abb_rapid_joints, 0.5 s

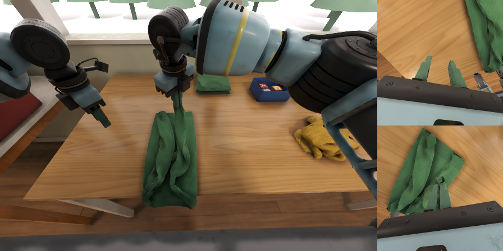R joints 132 4 -88 74 -87 93 -159, 560 28 144, 10 -1 -100, 74 -67 8, 4. L joints 131 53 -87 108 98 -98 16, 494 265 134, 0 0 -100, -64 -77 0, 39. Torso joints 327. Base. Head -1 50. Camera 217 -2 424, 65 -2 -76, -2 -100 0
T_ROB_R: MoveAbsJ [132.4,4.3,-88.3,73.7,-86.5,93.4,-158.8], vmax, fine, tool0;
T_ROB_R: g_MoveTo 3.6;
T_ROB_L: MoveAbsJ [130.9,53.0,-86.6,108.1,98.3,-98.0,16.4], vmax, fine, tool0;
T_ROB_L: g_MoveTo 38.6;
Set_torso [327.3];
Set_base [0.0,0.0,0.0];
Set_head [-1.3,49.6];

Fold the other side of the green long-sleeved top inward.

T_ROB_R: MoveAbsJ [126.2,6.5,-93.4,71.4,-95.4,84.4,-166.1], vmax, fine, tool0;
T_ROB_R: g_MoveTo 0.0;
Set_base [0.1,-0.1,0.0];
